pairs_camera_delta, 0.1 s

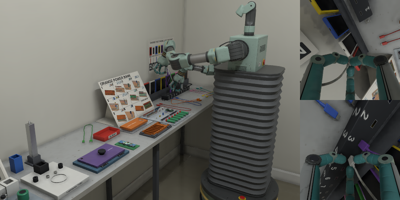R 201 -83 2446, -33 82 47, -77 -52 36, 20, tips 0 -18 133, 15 8 133, -15 9 133. L 64 -204 2237, -33 80 50, 77 53 -35, 7, tips 0 8 131, 12 -6 133, -12 -5 133. Base. Camera 679, 0 -96 -29

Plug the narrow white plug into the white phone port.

R: position x=+0 y=-1 z=-1 grip=+2 thumb thumb_x=+0 thumb_y=-2 thumb_z=+0 index index_x=+3 index_y=+3 index_z=+0 middle middle_x=-2 middle_y=+2 middle_z=+0 | L: position x=+0 y=+0 z=+0 grip=+1 thumb thumb_x=+0 thumb_y=-15 thumb_z=-13 index index_x=-24 index_y=+13 index_z=-22 middle middle_x=+25 middle_y=+13 middle_z=-23
